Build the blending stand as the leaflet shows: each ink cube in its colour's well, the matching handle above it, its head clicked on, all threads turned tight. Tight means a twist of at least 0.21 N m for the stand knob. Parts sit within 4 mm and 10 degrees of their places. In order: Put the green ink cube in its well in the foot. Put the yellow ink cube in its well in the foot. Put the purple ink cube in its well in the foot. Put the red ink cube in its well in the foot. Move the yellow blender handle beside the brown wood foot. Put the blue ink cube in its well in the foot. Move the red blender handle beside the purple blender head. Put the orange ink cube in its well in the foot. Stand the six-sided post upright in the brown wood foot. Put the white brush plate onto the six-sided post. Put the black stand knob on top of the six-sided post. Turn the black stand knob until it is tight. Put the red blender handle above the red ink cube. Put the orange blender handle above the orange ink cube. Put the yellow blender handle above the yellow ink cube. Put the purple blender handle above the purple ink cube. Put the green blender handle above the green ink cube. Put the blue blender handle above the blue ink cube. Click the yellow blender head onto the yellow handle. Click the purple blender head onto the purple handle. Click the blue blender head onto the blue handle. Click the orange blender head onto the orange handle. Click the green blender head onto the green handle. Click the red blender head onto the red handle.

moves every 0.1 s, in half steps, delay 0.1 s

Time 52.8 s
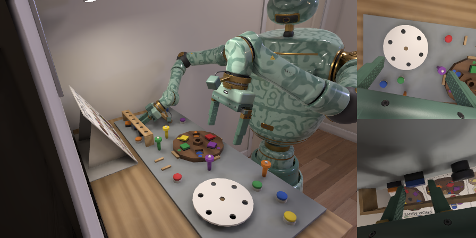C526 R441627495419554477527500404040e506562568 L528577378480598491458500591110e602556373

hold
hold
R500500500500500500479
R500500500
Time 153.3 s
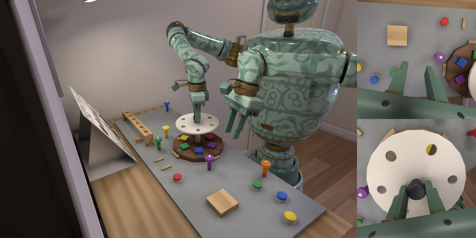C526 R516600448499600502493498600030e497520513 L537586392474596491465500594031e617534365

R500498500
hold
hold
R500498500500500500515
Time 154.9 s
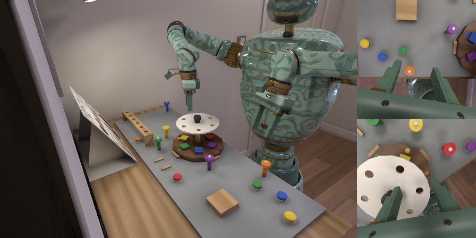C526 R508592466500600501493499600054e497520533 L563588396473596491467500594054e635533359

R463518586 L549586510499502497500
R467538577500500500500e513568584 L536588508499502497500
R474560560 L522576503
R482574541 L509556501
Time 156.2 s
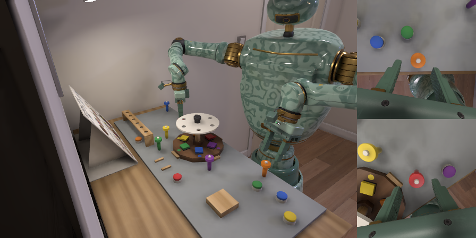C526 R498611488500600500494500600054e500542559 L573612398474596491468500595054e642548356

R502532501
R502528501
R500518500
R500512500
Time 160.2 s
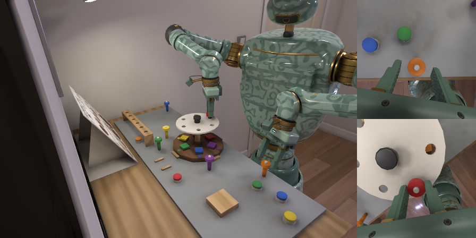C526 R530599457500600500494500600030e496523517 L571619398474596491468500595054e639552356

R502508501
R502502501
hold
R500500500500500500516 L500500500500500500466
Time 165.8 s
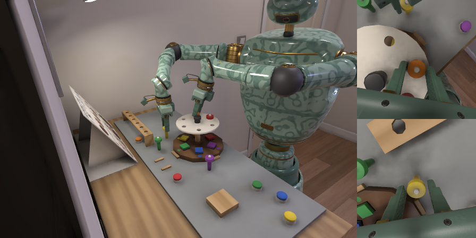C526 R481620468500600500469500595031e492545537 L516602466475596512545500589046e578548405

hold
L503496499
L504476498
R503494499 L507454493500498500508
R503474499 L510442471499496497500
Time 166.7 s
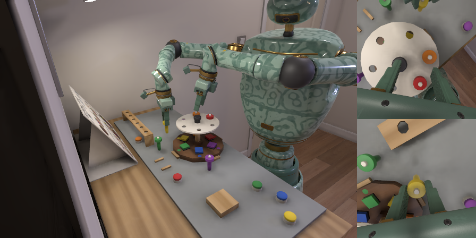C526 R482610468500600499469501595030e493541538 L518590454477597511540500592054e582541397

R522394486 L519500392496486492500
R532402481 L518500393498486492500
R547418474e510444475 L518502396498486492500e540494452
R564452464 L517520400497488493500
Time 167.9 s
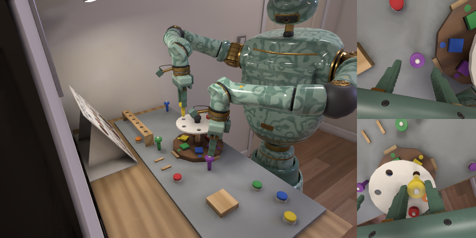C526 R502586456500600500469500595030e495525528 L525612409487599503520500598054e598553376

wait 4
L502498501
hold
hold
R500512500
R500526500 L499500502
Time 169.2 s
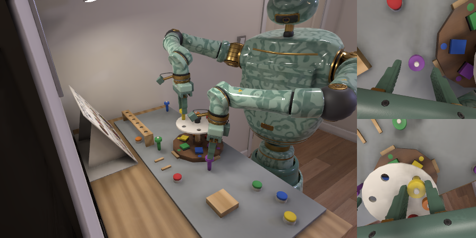C526 R502595456500600500469500595030e494529528 L524616409487599503520500598054e598555377

R500534500 L499524502
R502522501 L499514502
L500506500
R502502501
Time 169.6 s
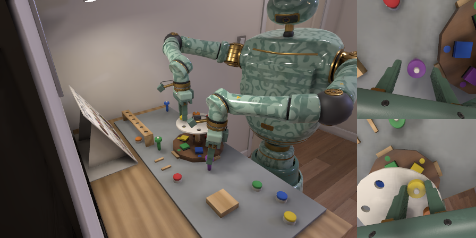C526 R502601456500600500469500595030e493533527 L524621410487599503520500598054e597559378

hold
R500500500500500500516 L500498500500500500466
hold
R502498501
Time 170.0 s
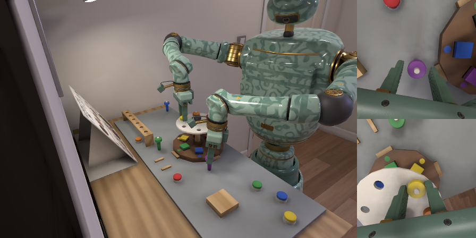C526 R502602456500600500469500595045e493533527 L524621409487599503520500598032e597559378

hold
R500494500 L502494501
R498476499 L502476504
R489456495500500500508 L503454507
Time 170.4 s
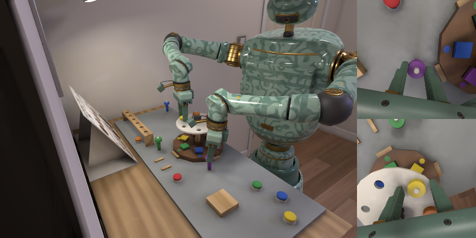C526 R501601456500600500469500595046e493533527 L524620410487599503520500598030e597559378

R456462482 L504430515e496448499
R422482468 L506414523
R404502463500498500500 L506406526
R404518463 L507404529
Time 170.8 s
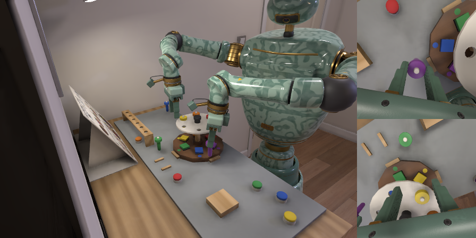C526 R490595451501600500469500595054e493531524 L524605413486599503520500598030e596550378

R421548470 L508404535
R444574479 L511412544
R467578487 L514440565
R485562494 L517470585
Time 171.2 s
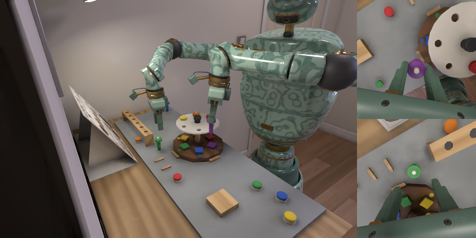C526 R475606445501600500468500595054e492538516 L526586421486599503520500598030e595536380

R494536498 L520488591
L518500583
R502500501501498503500 L514514561
L509522533e488504514
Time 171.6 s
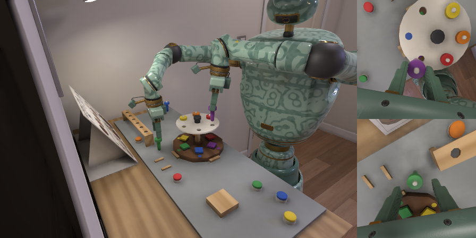C526 R474612445501600500468500595054e491543514 L530584439487599502520500598030e591531387

L504518512e498500503
hold
hold
hold
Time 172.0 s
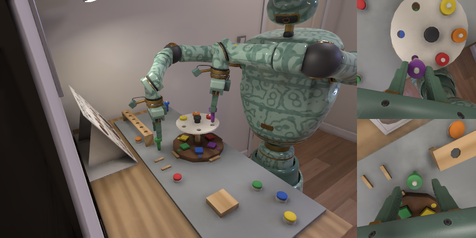C526 R474612445500600500468500595054e491543514 L530587441487599503520500598030e590531389

R500498500 L501512498
R501500498 L499526497
R502512497 L499538497
R503524495498500499500 L501542498
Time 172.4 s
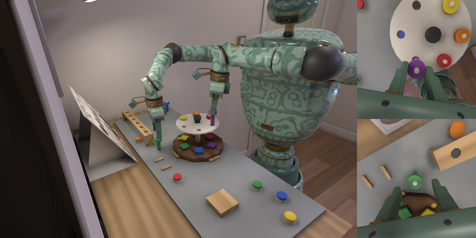C526 R474613445500600500468500595054e491543514 L530591441487599503520500598030e589533389

R505526496 L502548501
R503520499 L502546501
R500514500 L502534501
R502510501 L502520501
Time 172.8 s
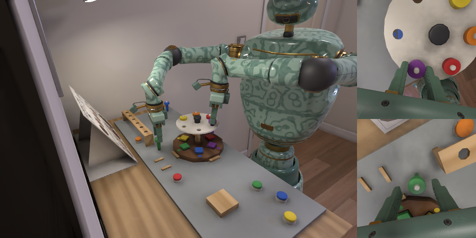C526 R474618444500600500468501595054e491545513 L530600441487599503520500598030e589540388

R502504501 L502508501
hold
hold
R500498500500500500466 L500500500500500500516
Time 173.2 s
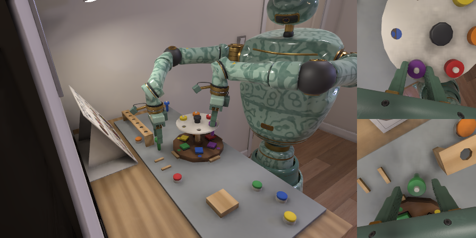C526 R474619444500600500468501595054e491546513 L530602441487599503520500598030e588542388

hold
hold
L502498501
L502494501
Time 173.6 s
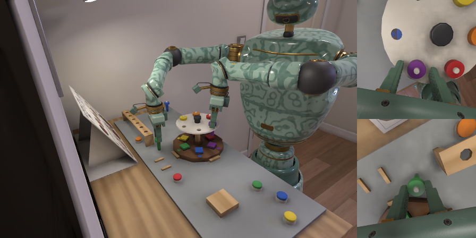C526 R474619444500600500468501595030e491546513 L530603441487599503520500598046e588542388

L503478499
R502494501 L504458498
R504474501 L506436487
R507448500 L508426474
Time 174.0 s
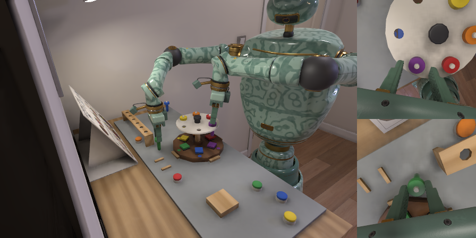C526 R474618444500600500468500595030e491546513 L531596441487599503520500598046e589539388

R516420499 L511442449501500503500
R522402496 L512468423
R529392493 L515486408501500503500
R532394493e513436499 L515496404
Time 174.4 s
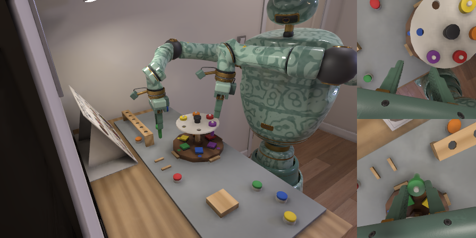C526 R478600444500600499468501595030e492538515 L533586428485599503520500598046e596533381

R547408491 L514498405
R567426490 L515498408499500502500
R584458487 L515500408
R591488485 L515500411499498502500
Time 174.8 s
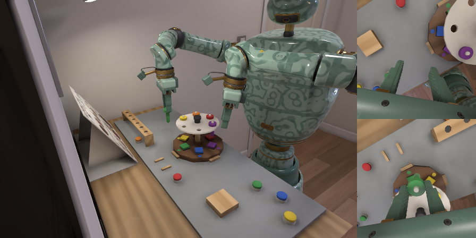C526 R489583442500600499468500595030e495526515 L535586408484599503520500598046e606536371

R571512488 L510498425
R542522495 L509498445
R518518498 L505500472500500500500
hold
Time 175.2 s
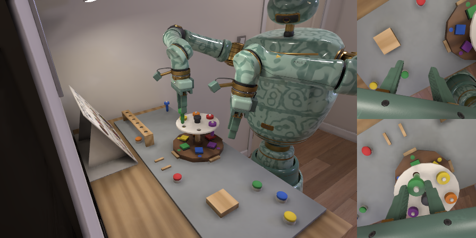C526 R502585440500600500468500595030e496523512 L537586393483599503519500598046e614539366

R502500501
hold
R502502501
R503512499
R503524499 L500498500
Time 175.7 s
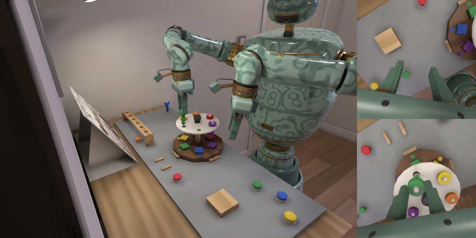C526 R502586440500600500468500595030e496524512 L538586393483599503519500598046e615540365

R503536499
R502544501
R499548502
R499546502
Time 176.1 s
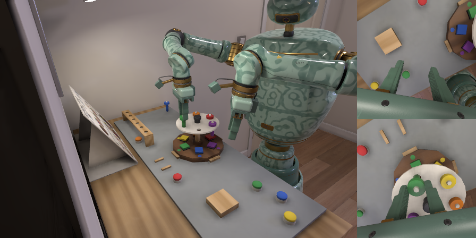C526 R502593440500600500468500595030e495528511 L537586392483599503519500598046e614540366

R501534503
R502520501500502500516
R502508501
hold
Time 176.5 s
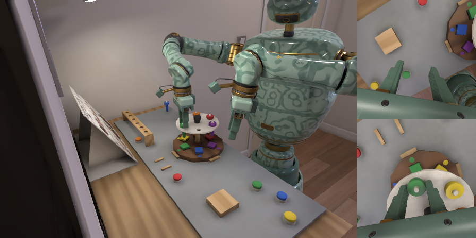C526 R502601440500600500468500595046e494532511 L537586393483599503519500598046e614540366

hold
R502496501
R499476504
R496456512
R491462545
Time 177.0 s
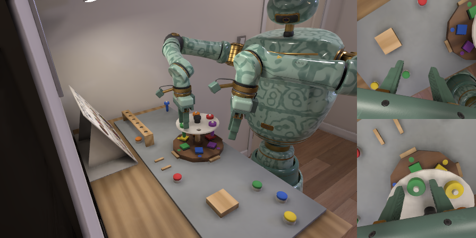C526 R502599440500600500469500595046e494531511 L537586392483599503519500598046e614540366

R483480581
R477494603
R476498605500500500508
R477498603
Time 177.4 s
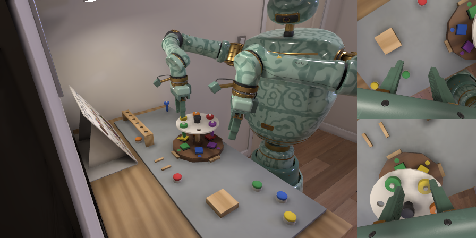C526 R498594454500600499468501595046e493530526 L537586393483599503519500598046e614540366

R477500603
R476500605
R476500609
R477500608
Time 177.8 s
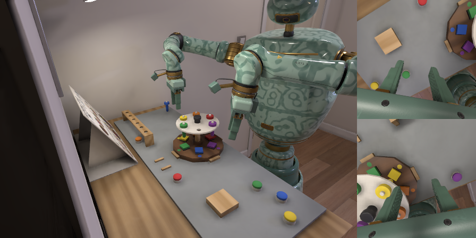C526 R493594476500600499468501595054e497535549 L537586392483599503519500598046e615540365

R478500606
R477500608
R475500607
R476500605
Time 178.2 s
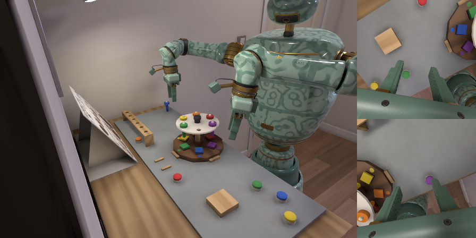C526 R488594499500600499468501595054e506545569 L537586393483599503519500598046e614540366

R476500605
R476500605e556552549
R476502605e553550539
R476508605e552544533
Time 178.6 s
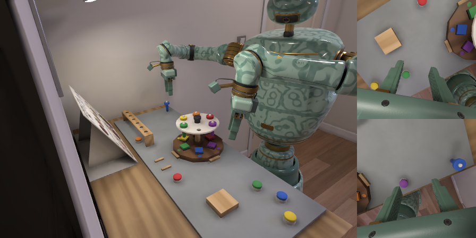C526 R483594521500600499468501595054e518556582 L537586393483599503519500598046e614540366

R476516602e548530528
R481544584
R488570560
R494574537e528542505
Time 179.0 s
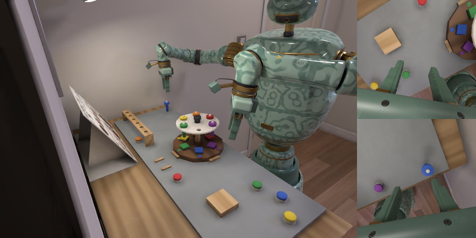C526 R478599541500600499468501595054e529564589 L537586393483599503519500598046e614540365

R496560519e517534500
R500532507e508520498
R502510501
hold
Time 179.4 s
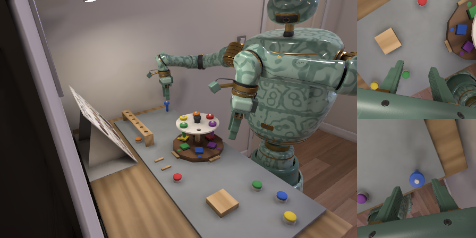C526 R477611546500600500469500595054e533571589 L537586393483599503519500598046e614540365

hold
R499514502501500498500
R498530503
R499532502
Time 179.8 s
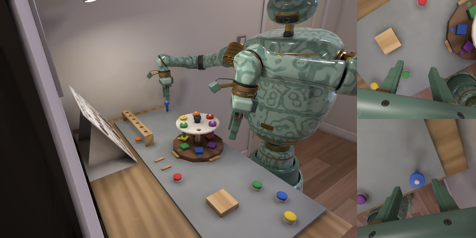C526 R477612546500600500469500595054e533572589 L537586393483599503519500598046e614540366

R502526501e507518497
R502518501
R502512501
R502506501
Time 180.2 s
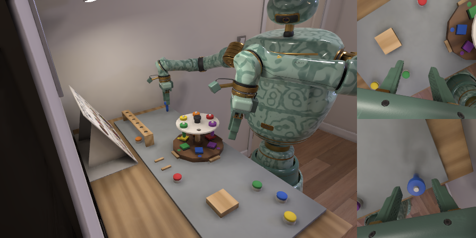C526 R477618546500600500469500595054e534575589 L537586393483599503519500598046e614540366

hold
hold
R500500500500500500466
hold
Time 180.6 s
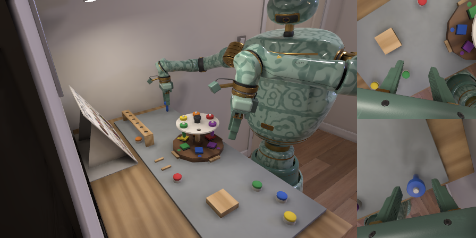C526 R477619546500600500469500595054e535575589 L537586393483599503519500598046e614540366

hold
hold
R501494498
R502472497
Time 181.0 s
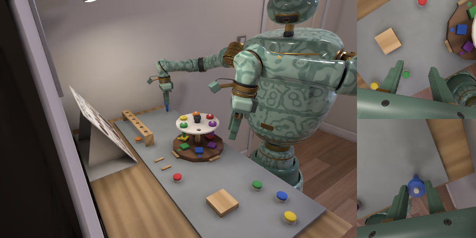C526 R477619546500600500469500595030e534575589 L537586393483599503519500598046e614540366

R502448494e491478503
R507422483e480462501
R509402472e473446501
R512394465e468436497
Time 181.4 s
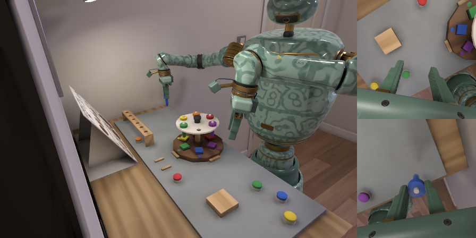C526 R478606543500600500469500595029e532570589 L537586393483599503519500598046e614540366

R513396460e467434495
R519404448
R524416434
R528434417
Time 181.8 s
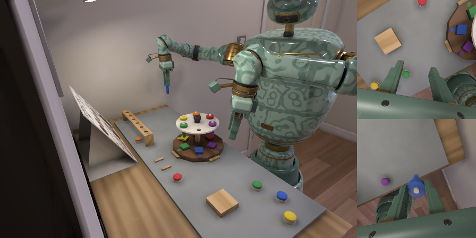C526 R481585534500600500468500595029e525557587 L537586393483599503519500598046e614540366

R532454403
R537474397498502499500
R538490395
R536498394
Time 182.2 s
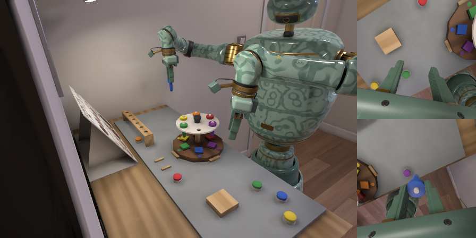C526 R488577513500600501469499595029e514549578 L537586393483599503519500598046e614540366

R536500394
R538500392e448472420
R538498392e450468410
R538498392
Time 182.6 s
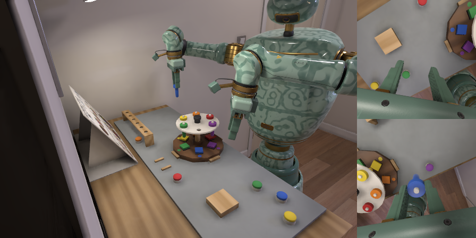C526 R496577491501600501469499595029e502543562 L537586393483599503519500598046e614540366

R538500392
R536500391
R538498392
R538498392499500502500
